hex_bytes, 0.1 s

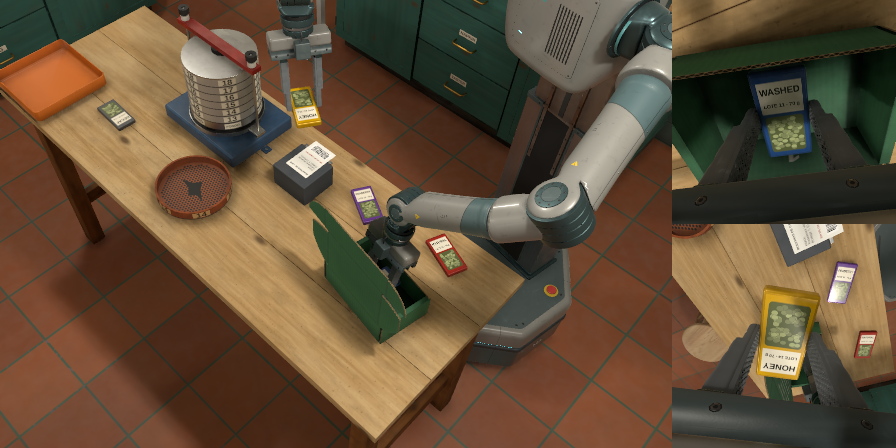R -49 1043 1108, 6 97 -23, 97 0 25, 55. L 127 1368 839, -19 97 -14, 59 0 -81, 56. Base. Camera 1420, 2 80 59, 100 -2 0

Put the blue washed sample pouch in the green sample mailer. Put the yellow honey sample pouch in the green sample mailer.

8008008008008008009608137FE83D80080080092D800800800
